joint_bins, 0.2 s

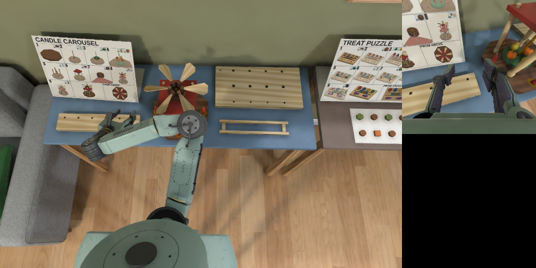R joints 18 110 -91 127 -122 108 120, 682 223 141, 79 -22 -57, -26 -97 1, 60. Torso joints 572. Base. Camera 215 -109 1236, 33 1 -94, 2 -100 0

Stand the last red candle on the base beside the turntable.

done
